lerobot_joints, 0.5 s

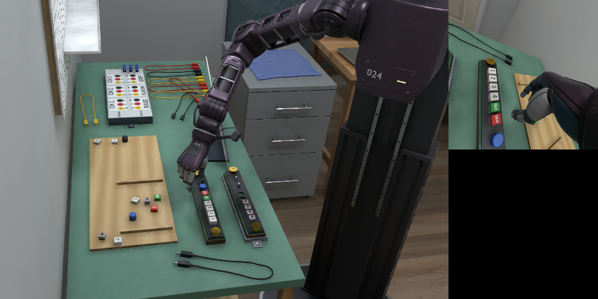R joints -33 58 0 105 38 -31 20, 330 -373 86, 0 0 -100, 100 5 0, 17, tips 13 18 104, 13 60 105, 5 36 62, -9 34 55, -18 33 50. Torso joints 781. Base. Camera 1223 225 896, -73 -42 -54, -54 84 7
{"j1.pos": -32.8, "j2.pos": 57.5, "j3.pos": 0.1, "j4.pos": 105.4, "j5.pos": 37.5, "j6.pos": -30.6, "j7.pos": 20.2, "grip.pos": 22, "thumb_x.pos": 12.5, "thumb_y.pos": 18.4, "thumb_z.pos": 104.5, "index_x.pos": 12.9, "index_y.pos": 60.4, "index_z.pos": 105.2, "middle_x.pos": 5.3, "middle_y.pos": 36.4, "middle_z.pos": 61.8, "ring_x.pos": -8.7, "ring_y.pos": 34.1, "ring_z.pos": 55.3, "little_x.pos": -18.1, "little_y.pos": 33.1, "little_z.pos": 49.7, "t1.pos": 780.6, "forward.pos": 0.0, "left.pos": 0.0, "turn_left.pos": 0.0}

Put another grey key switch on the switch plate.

{"j1.pos": -17.0, "j2.pos": 75.1, "j3.pos": -26.4, "j4.pos": 93.9, "j5.pos": 75.3, "j6.pos": -12.4, "j7.pos": -9.4, "grip.pos": 22, "thumb_x.pos": 12.4, "thumb_y.pos": 18.3, "thumb_z.pos": 104.5, "index_x.pos": 12.8, "index_y.pos": 60.1, "index_z.pos": 105.2, "middle_x.pos": 5.3, "middle_y.pos": 36.6, "middle_z.pos": 61.6, "ring_x.pos": -8.7, "ring_y.pos": 34.1, "ring_z.pos": 55.3, "little_x.pos": -17.9, "little_y.pos": 33.2, "little_z.pos": 49.8, "t1.pos": 781.0, "forward.pos": 0.0, "left.pos": 0.0, "turn_left.pos": 0.0}
